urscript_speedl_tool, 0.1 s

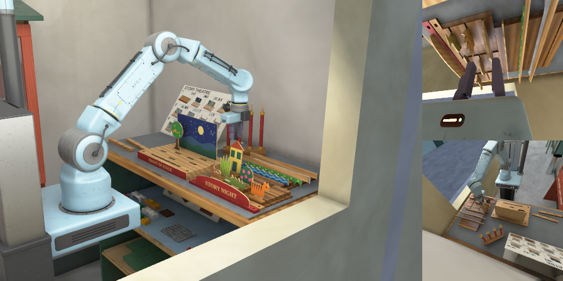R 110 427 1552, 1 100 0, 75 0 66, 30. Camera 603, 0 28 96, 100 -1 0

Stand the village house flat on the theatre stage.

speedl(in_tool([-0.009, -0.014, 0.111, 0.00, 0.00, 0.04]), a=5)
rq_move(149)
